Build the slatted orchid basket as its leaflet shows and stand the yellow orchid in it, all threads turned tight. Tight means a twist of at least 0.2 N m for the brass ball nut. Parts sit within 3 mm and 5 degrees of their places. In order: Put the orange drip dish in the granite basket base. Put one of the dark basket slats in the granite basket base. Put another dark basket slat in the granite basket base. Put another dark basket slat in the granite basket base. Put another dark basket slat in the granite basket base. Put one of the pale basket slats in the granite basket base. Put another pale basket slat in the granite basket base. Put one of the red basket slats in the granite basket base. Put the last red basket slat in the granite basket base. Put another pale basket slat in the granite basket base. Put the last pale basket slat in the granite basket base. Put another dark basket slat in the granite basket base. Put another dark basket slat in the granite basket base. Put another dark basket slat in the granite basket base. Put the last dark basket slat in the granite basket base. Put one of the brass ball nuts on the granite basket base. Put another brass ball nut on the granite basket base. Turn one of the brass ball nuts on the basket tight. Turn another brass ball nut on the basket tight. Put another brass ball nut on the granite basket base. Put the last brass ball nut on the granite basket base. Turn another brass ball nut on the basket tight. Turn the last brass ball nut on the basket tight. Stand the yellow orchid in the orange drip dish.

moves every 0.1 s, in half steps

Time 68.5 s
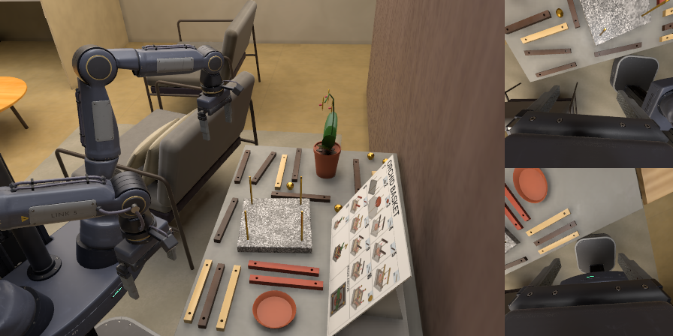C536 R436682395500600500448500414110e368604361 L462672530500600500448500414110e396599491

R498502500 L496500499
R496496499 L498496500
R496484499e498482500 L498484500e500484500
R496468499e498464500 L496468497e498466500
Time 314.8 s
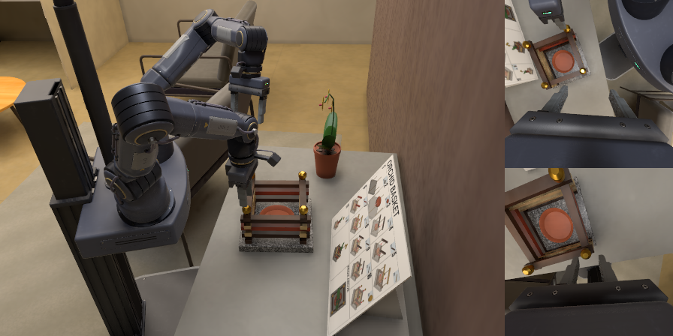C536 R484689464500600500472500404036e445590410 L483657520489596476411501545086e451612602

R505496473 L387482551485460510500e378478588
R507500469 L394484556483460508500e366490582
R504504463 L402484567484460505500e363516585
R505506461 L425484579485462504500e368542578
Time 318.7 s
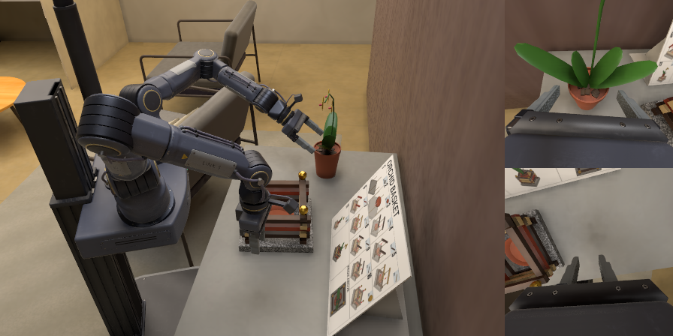C536 R492694427500600500472500404036e432592403 L546705556576559472465500406110e444655625

L540534483500498500500
L539532482
L530528487
L524520491500500500460
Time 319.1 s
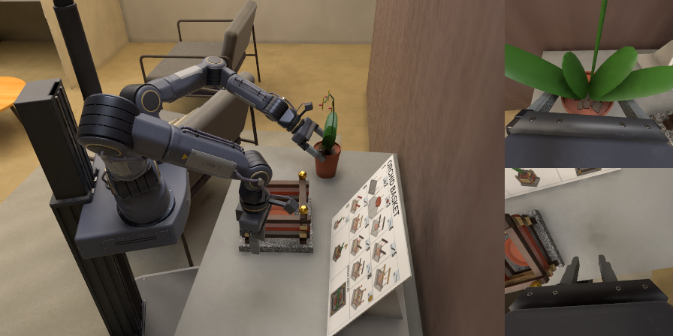C536 R492694426500600500472500404036e432591403 L554712552576559472465500406110e451661619

L512512496500500500460
L504506499500500500460
L500502500
L499500498500500500460
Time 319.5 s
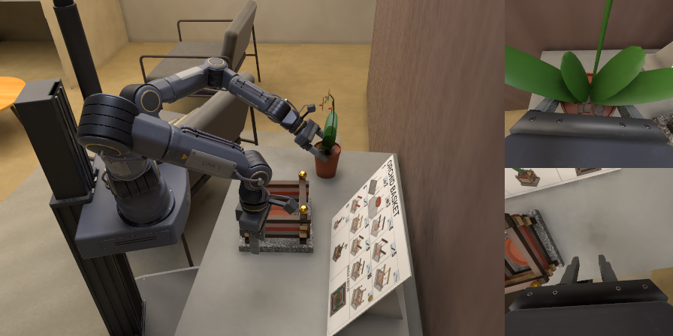C536 R492694427500600500472500404036e432591403 L555713552576559472465500406095e452662618

L499500498502500499490
L497500500502500499490
L497500500500500500490
hold
hold
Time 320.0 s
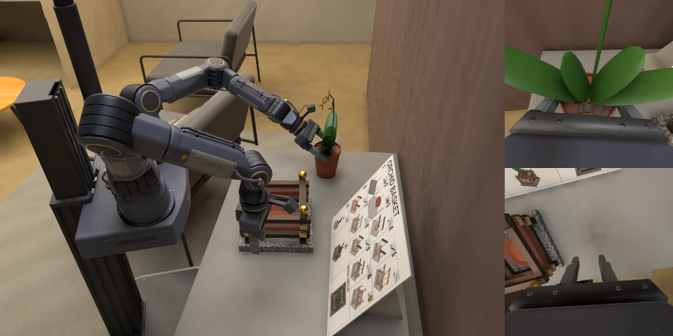C536 R492694427500600500472500404036e432591403 L555713552576559472465500406095e453662618

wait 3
L498488501
L497472500
L492448496
L485432491500498500500
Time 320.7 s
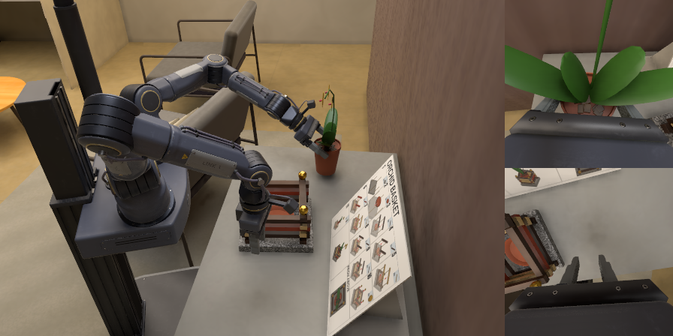C536 R492694427500600500472500404036e432591403 L555709552576559472465500406095e452657618

L466424476500496500500
L444422458499496498500
L426428441499494498500
L421438432500494500500e503470495
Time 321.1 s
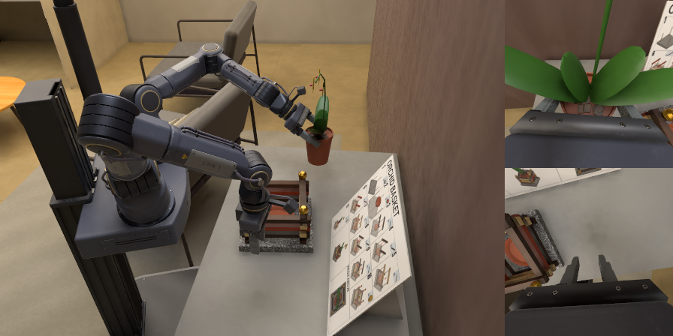C536 R492694427500600500472500404036e432591403 L544691544577559475469500405095e451647619

L423442425500494500500
L425442421500494500500
L432442416500494500500
L435444411500496500500
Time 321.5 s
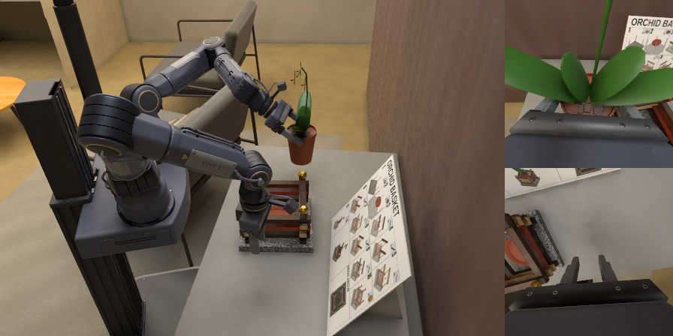C536 R492694427500600500472500404036e432591403 L529678527578559479473500404095e456640613

L439448403499496498500e552458424
L444456399499494498500e556464410
L444468394500494500500e558466396
L446478392500494500500e553470387
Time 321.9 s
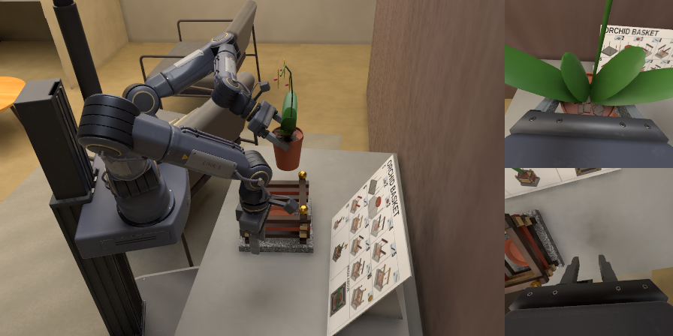C536 R492694426500600500472500404036e432591403 L517669506579559482477500403095e467631595

L452494403500496500500e544484391
L458508421500496500500
L472518451
L486520478
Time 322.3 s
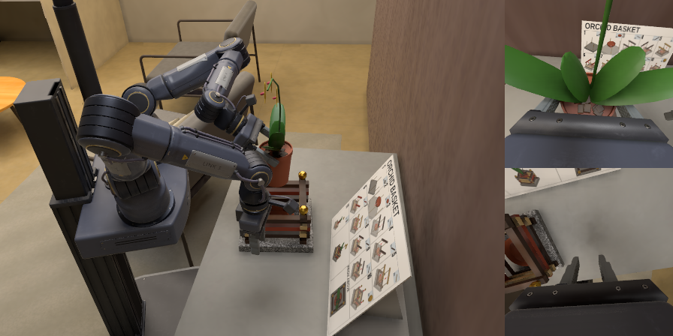C536 R492694426500600500472500404036e432591403 L509669489579559484480501402095e475630575

L495514494
L497506500
hold
hold
